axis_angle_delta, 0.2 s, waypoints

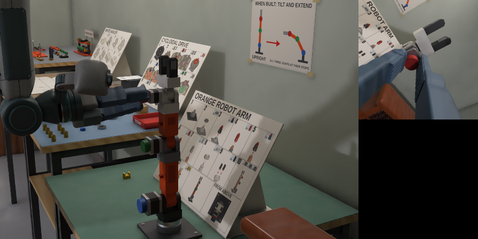R 486 -366 349, 100 -6 6, -8 -70 71, 20. Base. Camera 123 -1259 567, 44 86 -27, 89 -45 0

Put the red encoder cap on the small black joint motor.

position: 0.2 0.0 0.0; gripper: 0.0
base: 0.0 0.0 0.0
